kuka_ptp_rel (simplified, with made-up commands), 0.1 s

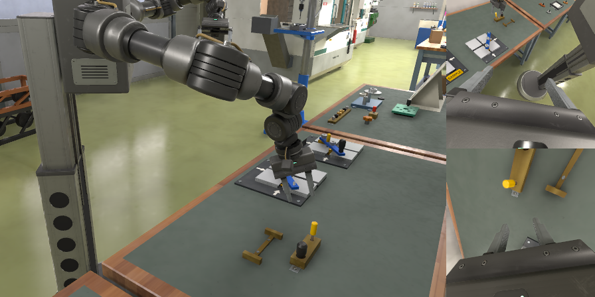R joints 82 52 -104 91 -58 -20 46, 581 -423 111, 31 -8 -95, -93 17 -32, 50. L joints 94 64 -75 107 -72 48 -131, 447 276 410, -15 -76 -63, -98 19 1, 110. Torso joints 873. Base. Camera 201 -1234 610, 18 90 -40, 98 -18 4

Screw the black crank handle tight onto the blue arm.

R: PTP_REL {A1 0.57, A2 0.72, A3 -0.54, A4 -2.51, A5 -0.80, A6 3.37, A7 -5.66}
L: PTP_REL {A1 0.00, A2 0.00, A3 -0.03, A4 -0.06, A5 -0.03, A6 0.02, A7 -0.07}
